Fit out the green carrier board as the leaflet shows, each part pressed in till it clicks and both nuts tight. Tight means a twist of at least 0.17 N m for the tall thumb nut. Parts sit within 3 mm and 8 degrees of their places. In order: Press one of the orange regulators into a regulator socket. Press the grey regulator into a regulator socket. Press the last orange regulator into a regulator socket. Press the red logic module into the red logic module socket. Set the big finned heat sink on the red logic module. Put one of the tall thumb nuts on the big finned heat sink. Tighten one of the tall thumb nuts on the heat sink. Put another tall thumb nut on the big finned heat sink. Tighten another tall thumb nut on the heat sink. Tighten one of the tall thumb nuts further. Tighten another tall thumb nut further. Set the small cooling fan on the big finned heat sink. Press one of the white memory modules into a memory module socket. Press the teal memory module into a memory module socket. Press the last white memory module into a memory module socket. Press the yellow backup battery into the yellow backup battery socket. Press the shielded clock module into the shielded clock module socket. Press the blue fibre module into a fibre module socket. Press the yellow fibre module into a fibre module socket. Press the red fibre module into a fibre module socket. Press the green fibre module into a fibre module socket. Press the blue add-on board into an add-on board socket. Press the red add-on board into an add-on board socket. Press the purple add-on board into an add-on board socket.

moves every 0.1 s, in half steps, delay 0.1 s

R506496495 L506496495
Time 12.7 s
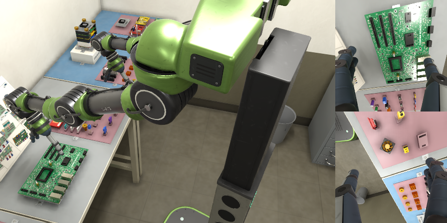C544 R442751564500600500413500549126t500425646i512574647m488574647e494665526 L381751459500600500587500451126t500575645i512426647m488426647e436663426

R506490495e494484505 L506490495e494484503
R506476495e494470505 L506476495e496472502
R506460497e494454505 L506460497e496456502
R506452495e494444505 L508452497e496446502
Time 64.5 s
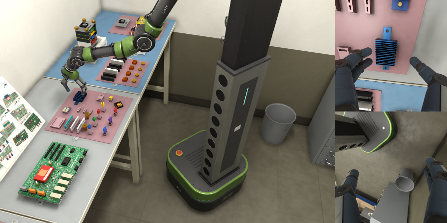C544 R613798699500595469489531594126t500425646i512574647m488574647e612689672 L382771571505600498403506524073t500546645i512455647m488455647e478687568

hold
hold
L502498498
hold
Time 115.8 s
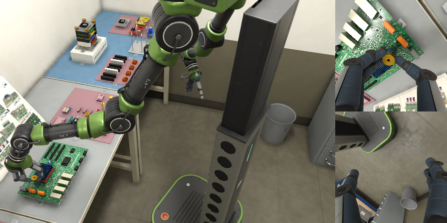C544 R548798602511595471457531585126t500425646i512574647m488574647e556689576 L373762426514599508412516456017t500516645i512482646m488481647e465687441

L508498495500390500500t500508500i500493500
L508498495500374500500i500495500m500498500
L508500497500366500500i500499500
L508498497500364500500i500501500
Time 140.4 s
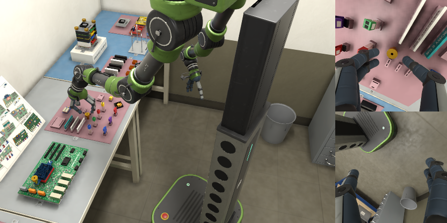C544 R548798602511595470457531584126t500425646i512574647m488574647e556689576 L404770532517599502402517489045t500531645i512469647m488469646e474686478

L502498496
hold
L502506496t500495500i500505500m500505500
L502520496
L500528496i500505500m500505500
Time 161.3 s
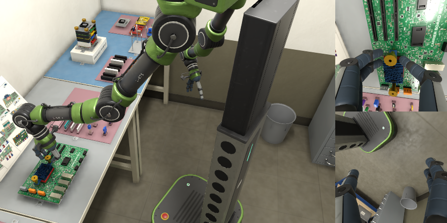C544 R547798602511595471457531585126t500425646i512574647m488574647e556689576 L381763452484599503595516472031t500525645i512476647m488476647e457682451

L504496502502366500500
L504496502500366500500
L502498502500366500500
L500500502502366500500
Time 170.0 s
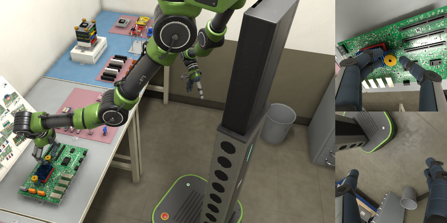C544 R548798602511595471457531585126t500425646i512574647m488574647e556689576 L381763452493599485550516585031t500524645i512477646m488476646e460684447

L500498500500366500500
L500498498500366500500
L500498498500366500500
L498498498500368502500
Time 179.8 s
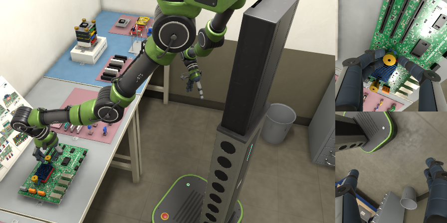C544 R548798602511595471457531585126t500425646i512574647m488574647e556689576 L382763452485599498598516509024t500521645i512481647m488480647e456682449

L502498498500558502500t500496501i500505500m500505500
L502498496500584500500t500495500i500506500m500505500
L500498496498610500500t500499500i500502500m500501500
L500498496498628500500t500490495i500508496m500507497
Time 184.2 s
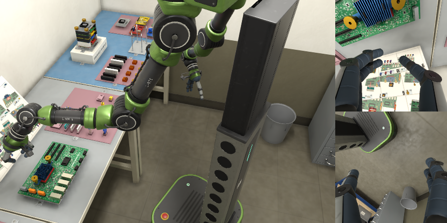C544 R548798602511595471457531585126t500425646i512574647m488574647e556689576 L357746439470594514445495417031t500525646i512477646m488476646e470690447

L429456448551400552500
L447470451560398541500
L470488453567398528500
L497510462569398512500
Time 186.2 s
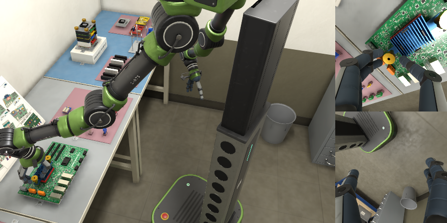C544 R547798602511595471457531585126t500425646i512574647m488574647e556689576 L376763427486598490584517552031t500525646i512477646m488476646e450676437

L502500500500500500500
hold
hold
hold
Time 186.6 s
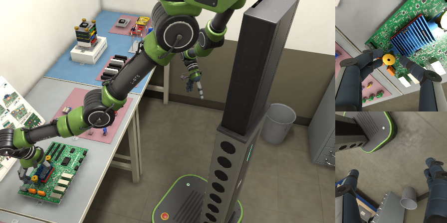C544 R548798602511595471457531585126t500425646i512574647m488574647e556689576 L376763427486599490584517552031t500524645i512477646m488476646e449676437

L502500500500502500500t500495500i500505500m500504500
L502500502500504500500
L502500500500510500500t500495500m500504500
L504500500500520500500t500495500i500501500m500504500
L504498498500540500500t500495500i500499500m500504500
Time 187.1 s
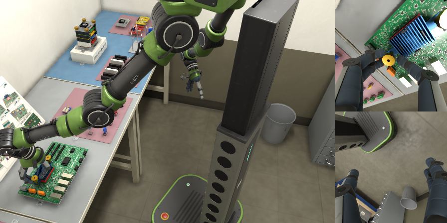C544 R548798602511595471457531585126t500425646i512574647m488574647e556689576 L376763427486599491586517548021t500519645i512480647m488480646e449675437

L504498498500560500500t500495500m500504500
L504498496500574500500t500495500m500499500
L504498496500578500500t500494497i500506498m500505498
L504498496500580500500t500481490i500517494m500516494
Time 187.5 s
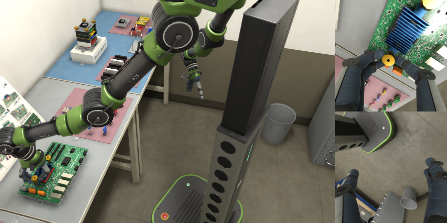C544 R548798602511595471457531585126t500425646i512574647m488574647e556689576 L376763427483599497597517515017t500515646i512480647m488481647e448675438

L502498496500578500500t500471482i500525489m500526488
L502496498500566500500t500469480i500526488m500528486
L502496498500554500500t500470481
L502496498500544500500t500471482
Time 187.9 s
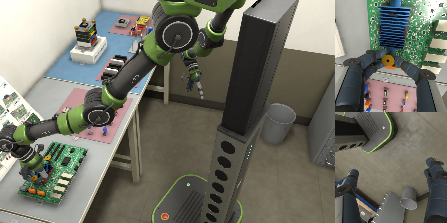C544 R547798602511595471457531585126t500425646i512574647m488574647e556689576 L376764426484599504594517472012t500512643i512483646m488483646e449676439

L502496500500540500500i500526488
L500496500500540500500
L500496500500540502500
L502494500500540502500
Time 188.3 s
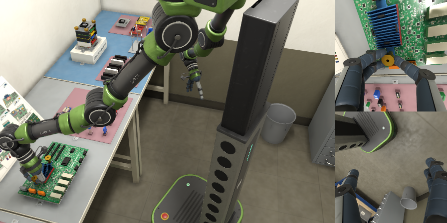C544 R547798601511595471457531585126t500425646i512574647m488574647e556689576 L376764426486599509584516449012t500512643i512483646m488483646e450677440

L502496500500540502500
L502496500500540500500
L502496500500540500500
L502494500500538500500
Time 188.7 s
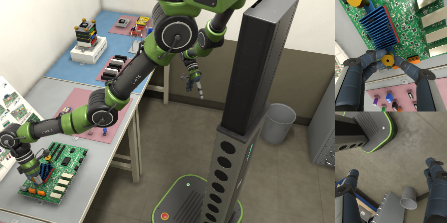C544 R547798601511595471457531585126t500425646i512574647m488574647e556689576 L376764426488599512569517430012t500512643i512483646m488483646e452678441

L502494500500540502500
L500496502500540502500
L502496502500540502500
L502494502500540500500
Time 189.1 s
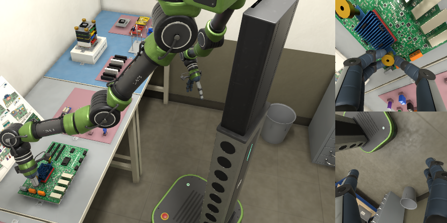C544 R547798601511595471457531585126t500425646i512574647m488574647e556689576 L375764425491599515550517415012t500512643i512483646m488483646e454680441

L502496502500540500500
L502496502500540500500
L502494502500540502500
L502494502500540502500
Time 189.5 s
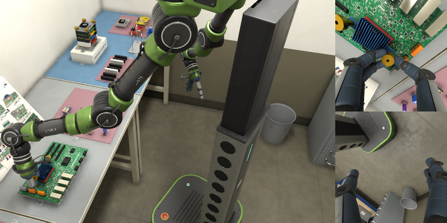C544 R547798601511595471457531585126t500425646i512574647m488574647e556689576 L375764425495599516528517406012t500512643i512483646m488483646e455681442

L502496502500540502500
L502496502500540500500
L502496502500538500500
L502496502502538500500
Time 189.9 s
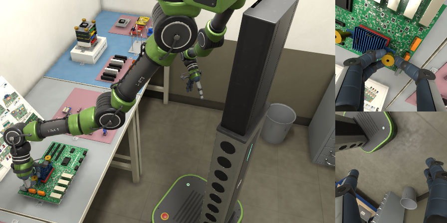C544 R547798602511595471457531585126t500425646i512574647m488574647e556689576 L375764425499599517504517401012t500512643i512483646m488483646e457682442

L502496502502540502500
L502494502502540502500
L502494502500540502500
L502496502500540500500
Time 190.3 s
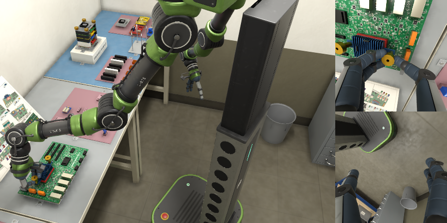C544 R547798601511595471457531585126t500425646i512574647m488574647e556689576 L374764425503599517481517403012t500512644i512483646m488483646e459684442

L502496502500540500500
L502496502500540500500
L504496502502540502500
L504494502502540502500
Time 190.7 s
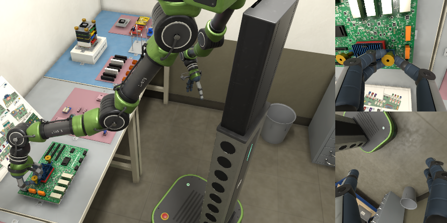C544 R547798602511595471457531585126t500425646i512574647m488574647e556689576 L374764425508599515458517411012t500512644i512483646m488484646e461684442

L504494502502540502500t500472483m500528486
L504494502500540500500
L504496502500538500500
L504496502500532500500
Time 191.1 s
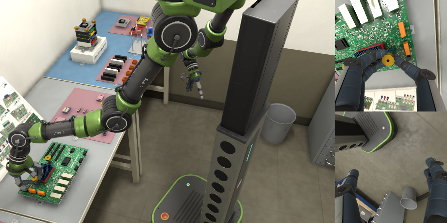C544 R547798602511595471457531585126t500425646i512574647m488574647e556689576 L374764426511599513438517424012t500512644i512483646m488484646e463686442

L504496502502522500500
L504496502502516500500
L504496500502514500500
L504494500502514502500
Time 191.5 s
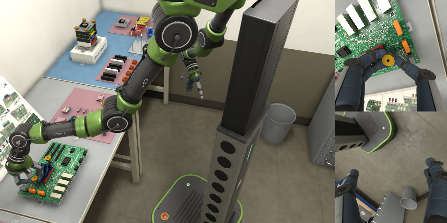C544 R547798602511595471457531585126t500425646i512574647m488574647e556689576 L373764426513599511428517433012t500512644i512483646m488484646e463686442

L504494500502514502500
L504496500500514500500
L504496500500512500500
L504494500502512500500
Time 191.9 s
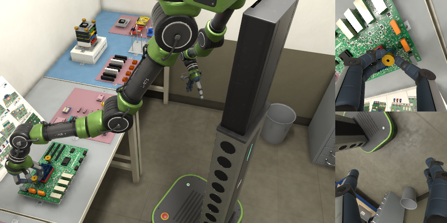C544 R547798602511595471457531585126t500425646i512574647m488574647e556689576 L373764426513599510422517439012t500512644i512483646m488484646e464686442

L504494500502514500500
L504496500502514500500
L504496500500514500500
hold
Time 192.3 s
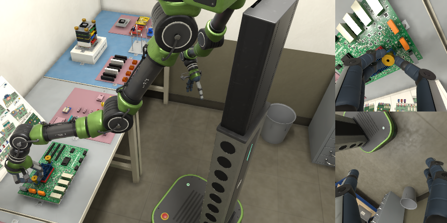C544 R547798602511595471457531585126t500425646i512574647m488574647e556689576 L373764426514599509418517446012t500512644i512483646m488484646e464686441

hold
hold
L502498500500500500500
hold
hold
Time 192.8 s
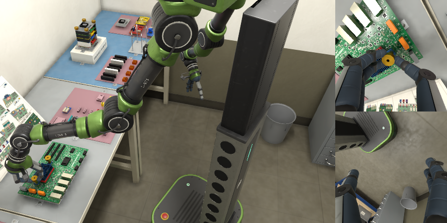C544 R547798602511595471457531585126t500425646i512574647m488574647e556689576 L373764426515599508416517448012t500512644i512483646m488484646e464686441

hold
L502498500500500500500
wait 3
Lt500473485m500526487
L504496500502498500500t500486494i500513496m500513495
L506494499502494500500t500501500i500500501m500500501
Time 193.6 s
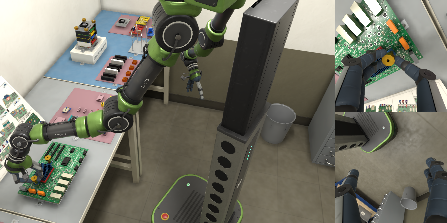C544 R548798602511595471457531585126t500425646i512574647m488574647e556689576 L373764426515599508417517447012t500512644i512483646m488484646e463686442

L506494497502480502500t500501500i500499500m500499500
L506496497502462500500t500502500i500497500m500497500
L508498497502434500500t500502499i500496499m500496499
L508498497500410500500t500506500i500494500m500495500
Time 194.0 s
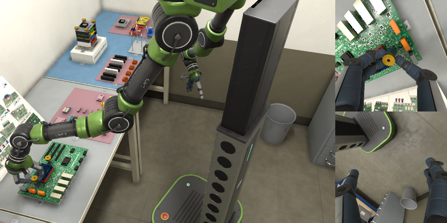C544 R547798602511595471457531585126t500425646i512574647m488574647e556689576 L374763426513599511423517438017t500516645i512481646m488482646e464686442

L510498497500388500500t500508500i500496500
L508498497498374500500t500508501i500499500
L506498499498366500500t500504501
L506498499498364500500t500501501
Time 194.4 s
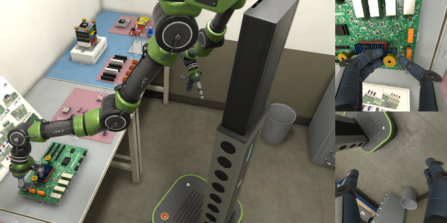C544 R548798602511595471457531585126t500425646i512574647m488574647e556689576 L375763426504598517474518405030t500524645i512476646m488477646e461684442

L506496501498362500500
L508496501500364498500
L508496501500374498500
L506498501500388498500
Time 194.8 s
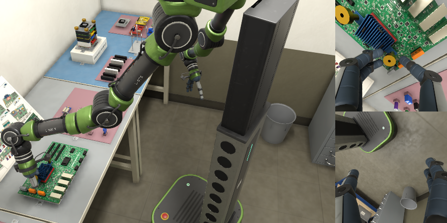C544 R547798602511595471457531585126t500425646i512574647m488574647e556689576 L375763426490598514553517417031t500525645i512477646m488477646e454680442

L506498503500412498500
L504498502500438500500
L504498500500466500500
hold
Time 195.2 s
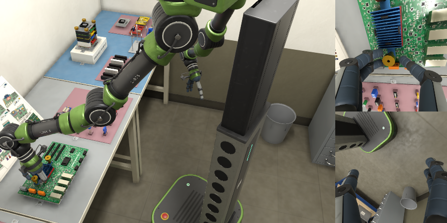C544 R548798602511595471457531585126t500425646i512574647m488574647e556689576 L376763426485599506590517460031t500525646i512477646m488477646e450677440

L502496500500496500500
hold
hold
L502498500500502500500t500496500i500503500m500503500
L502498500500504500500t500495500m500504500
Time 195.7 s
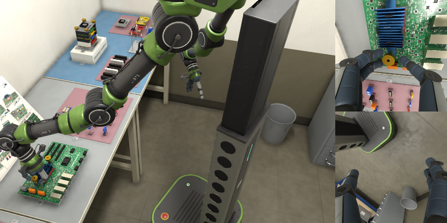C544 R548798602511595471457531585126t500425646i512574647m488574647e556689576 L376763426484599505592517466031t500525646i512477646m488477646e450676440

L502498500500510500500t500495500i500504501m500504500
L502498498500518500500t500495500i500504501m500504500
L502500498500528500500t500495500i500504500m500499500
L502498498500534500500t500495500i500505500m500499500
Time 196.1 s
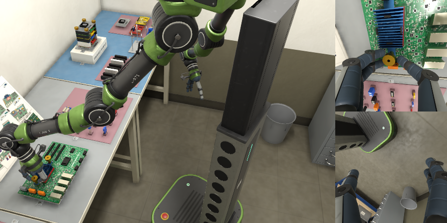C544 R547798602511595471457531585126t500425646i512574647m488574647e556689576 L376763426485599506591517461021t500519646i512481647m488480647e450676440

L502498498500538502500t500497500i500501500
L502498498500540502500t500488495i500511496m500511497
L502498498500540500500t500475487i500521491m500521492
L500498498500540500500t500467479i500528486m500528488
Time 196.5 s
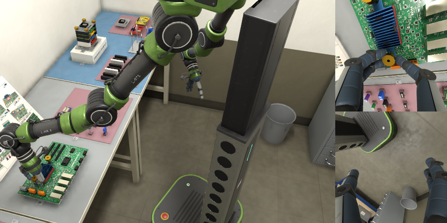C544 R548798602511595471457531585126t500425646i512574647m488574647e556689576 L376763426486599510580517442017t500515646i512483647m488481646e451678441

L500498498500540500500t500474484i500522490m500523490
L500496498500540500500t500479489i500518492m500518492
L500496498500540502500t500477487i500520491m500521491
L500496498500540502500t500480490i500518493m500518493
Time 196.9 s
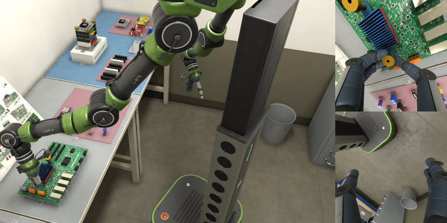C544 R547798602511595471457531585126t500425646i512574647m488574647e556689576 L376763426489599513563517424012t500513644i512485646m488482646e453679441

L500496498500540500500i500518492
L500496500500538500500
L500496500500538500500
L500496500500540502500
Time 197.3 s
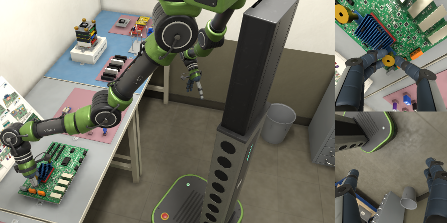C544 R548798602511595471457531585126t500425646i512574647m488574647e556689576 L375763426493599515543517411012t500513644i512485646m488483646e454680442

L500496500500540502500
L500496500500540502500t500476487i500521490m500521491
L500496500500540500500t500473485i500523489m500524490
L500496500500540500500t500471482i500526487m500526488
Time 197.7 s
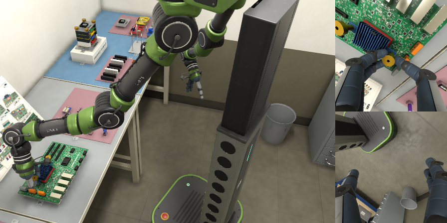C544 R547798601511595471457531585126t500425646i512574647m488574647e556689576 L375763425496598517520517404012t500513644i512485646m488483646e457682442

L500496500500540500500
L500496500500540502500
L500496502500540502500t500471483
L500496502500540502500t500474486i500523489m500523490
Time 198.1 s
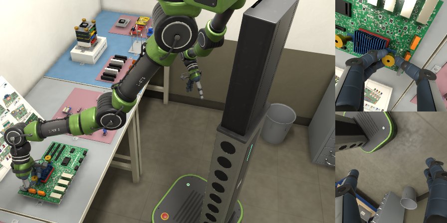C544 R547798602511595471457531585126t500425646i512574647m488574647e556689576 L375763425501599517496517402012t500513643i512485646m488483646e458683442

L500496502500538500500t500471483i500525487m500526488
L500496502500538500500
L500496502500540500500
L500496502500540500500
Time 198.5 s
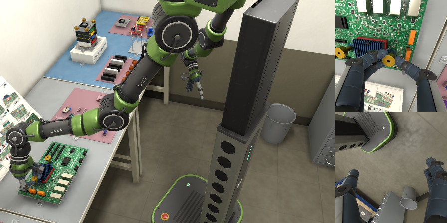C544 R547798601511595471457531585126t500425646i512574647m488574647e556689576 L374763425505599516473517405012t500513643i512485646m488483646e460684442

L500496502500540500500
L500496502500540502500
L500496502502540502500
L500496502502540500500
